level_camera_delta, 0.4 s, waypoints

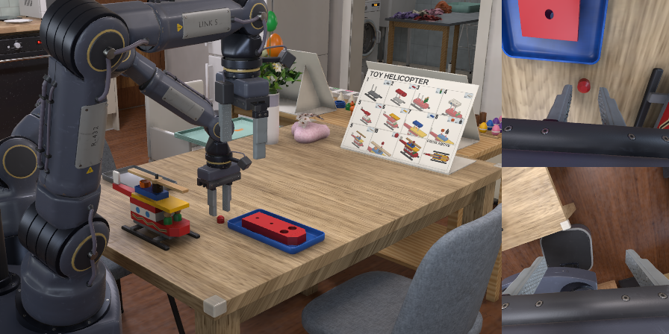R -16 336 1125, 0 100 0, 50 0 -87, 110. L -82 654 1594, 0 100 0, -70 0 -71, 36. Base. Camera 693, 0 32 95, 100 0 0

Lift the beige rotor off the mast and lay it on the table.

R500500500500500500500 L454418479500500500507 B500500500
